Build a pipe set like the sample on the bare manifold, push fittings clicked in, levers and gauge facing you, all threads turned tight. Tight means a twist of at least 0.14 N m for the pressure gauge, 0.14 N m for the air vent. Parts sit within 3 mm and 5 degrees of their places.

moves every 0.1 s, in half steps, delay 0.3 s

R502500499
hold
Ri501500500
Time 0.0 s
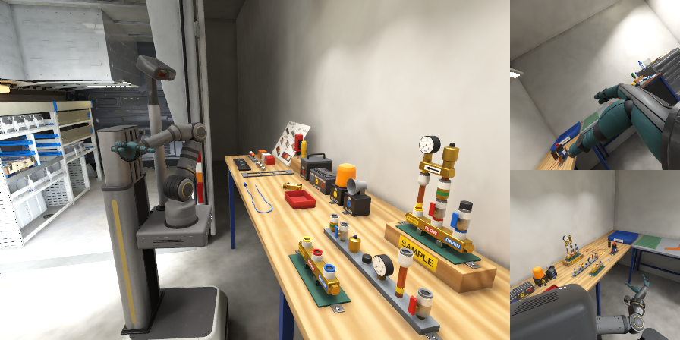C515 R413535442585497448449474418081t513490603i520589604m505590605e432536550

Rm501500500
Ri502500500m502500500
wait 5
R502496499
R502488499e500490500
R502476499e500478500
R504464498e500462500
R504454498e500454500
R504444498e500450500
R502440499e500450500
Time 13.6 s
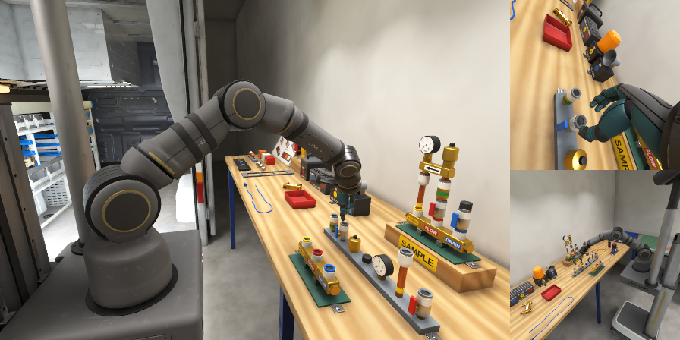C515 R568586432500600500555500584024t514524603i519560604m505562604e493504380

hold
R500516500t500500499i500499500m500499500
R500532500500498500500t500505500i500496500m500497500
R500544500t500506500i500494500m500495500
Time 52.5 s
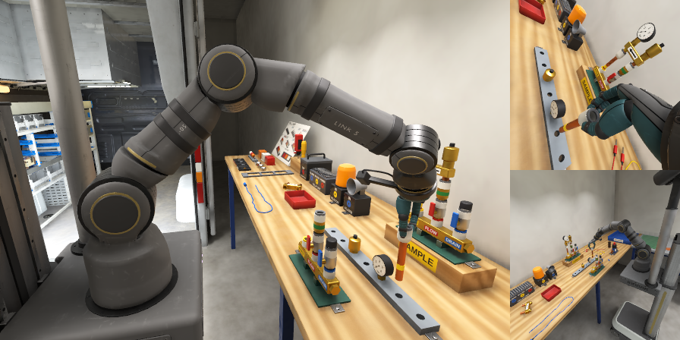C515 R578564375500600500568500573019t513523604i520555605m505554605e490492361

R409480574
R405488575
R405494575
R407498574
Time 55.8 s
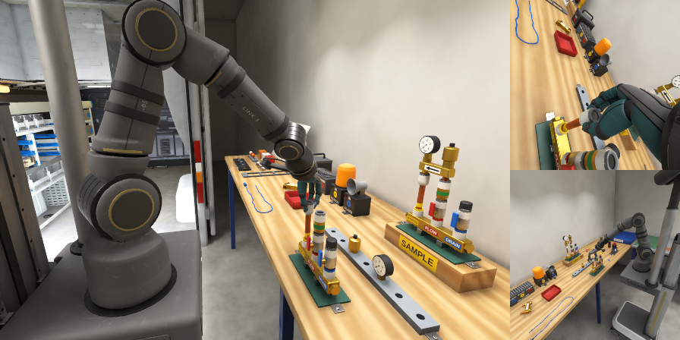C515 R536568411502600502568498573018t511523604i520554605m505554604e462476362

hold
hold
R499514498
R501506497
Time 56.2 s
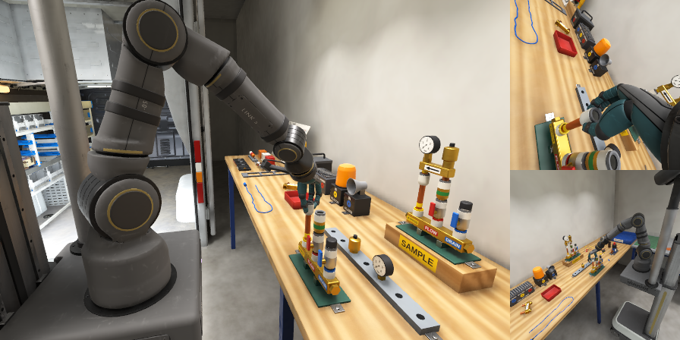C515 R536569411502600502568497573018t511523604i520553605m505554602e462476362

R502498499498500501500
R502492499
R502492499
hold
hold
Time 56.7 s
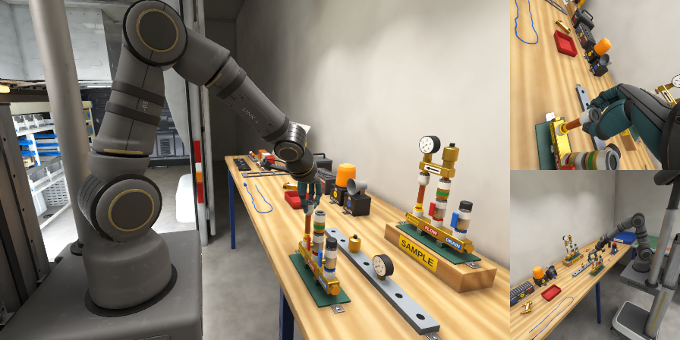C515 R536568411502600502568498573018t511523604i520554605m505554604e462476362

hold
R502498499t502515496i499492498m500493498
R502500499t500501500i500499500m500499500
R502502499t500499500i500501500m500501500
R501502497t500499500i500502500m500502500
Rt500499500i500502500m500503500
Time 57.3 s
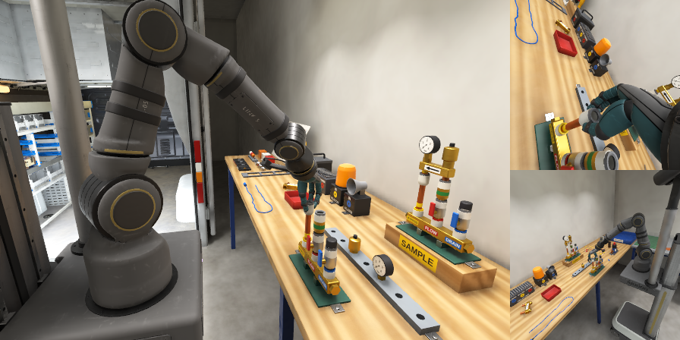C515 R536568411502600501568498573019t511522604i521554605m506554604e462476362

R501498497t500498500i500503500m500503500
R502484499t501493500i499509500m500509501
R502466499m500507501
R502444499m500505500
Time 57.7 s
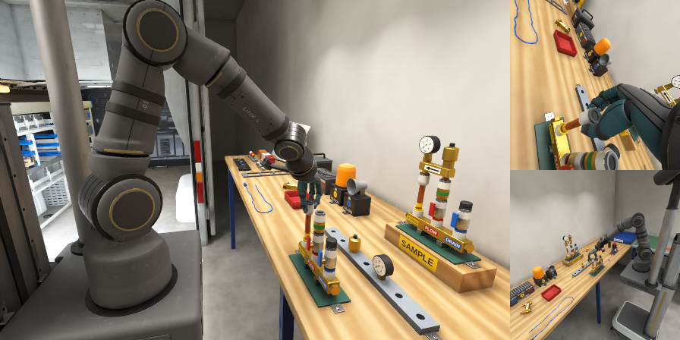C515 R536568411502600501568498573025t511519604i521557605m505557604e462476362

R499432498t501499500m500502500
R499438498t501500500
R499452498
R502474499
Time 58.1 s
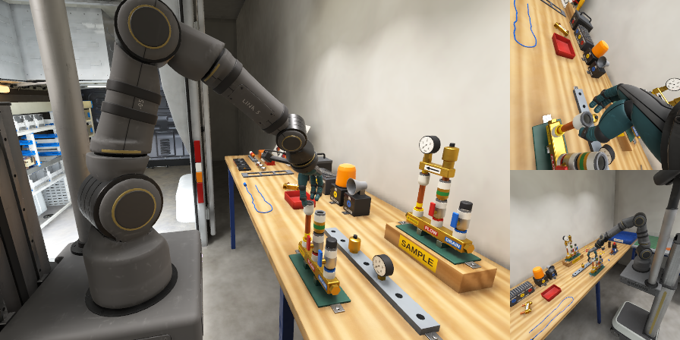C515 R536560411502600501568498573039t512513604i520565605m506564605e458475359

R502488499
hold
hold
hold
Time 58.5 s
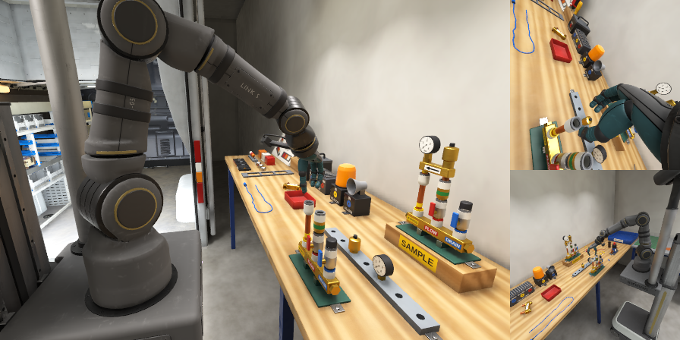C515 R536554411502600501568498573039t513514604i520565605m506565605e456474357

B500502500
B500509500
B500519500
B500530500
B501540500
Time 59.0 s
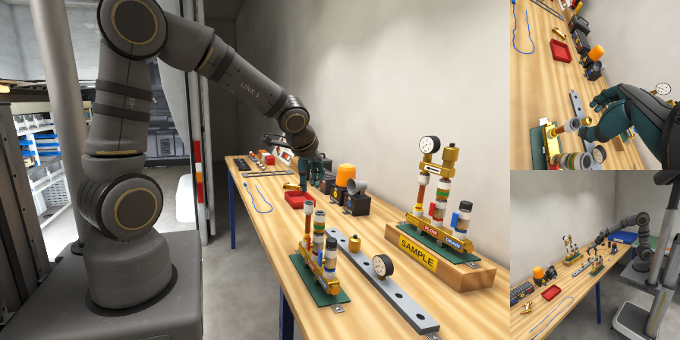C515 R536554411502600501568498573039t513514604i520565605m506565605e456474357

B501549500
B501556500
B500563500
B501568499
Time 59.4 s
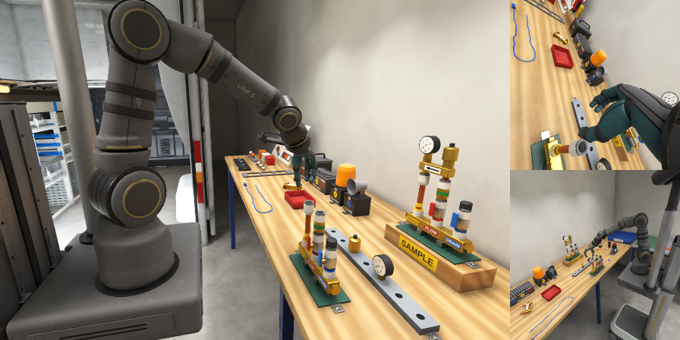C515 R533554424502600501568498573039t513514604i520565605m506565605e454474368

B501571499
B501572500
B500573500
B500572500
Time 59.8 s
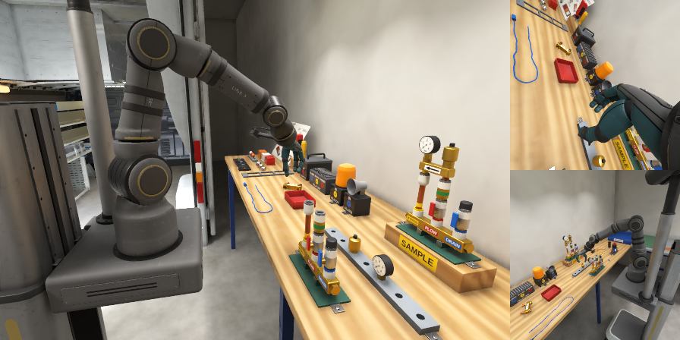C515 R528554453502600501568498573039t513514604i520565605m506565605e448474399

B501569500
B501564500
B501557499
B500550499
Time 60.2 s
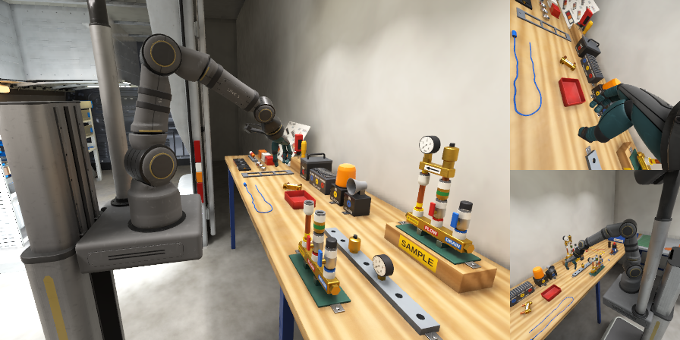C515 R522554482502600501568498573039t513514604i520565605m506565605e442474428

B500542500
B500533500
B501523500
B501512500
